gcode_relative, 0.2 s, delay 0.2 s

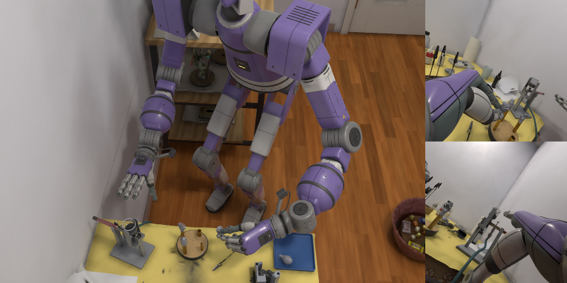R 535 -71 724, 74 31 -60, 55 23 80, 96, tips 46 -30 112, 26 142 99, 5 153 102, -17 145 97. L 519 217 774, 16 -88 -45, -98 -8 -19, 0, tips 15 -37 125, 16 -55 126, 6 -44 66, -10 -41 59. Base. Camera 1009 491 1827, -55 -34 -76, -53 85 0

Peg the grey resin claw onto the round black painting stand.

T2 G91 G1 X8.6 Y-11.8 Z-10.8 A-4.7 B1.5 C0.7 S0.0
T2 M100 (thumb) -1.0 1.0 0.0
T2 M100 (ring) 0.0 0.0 1.1
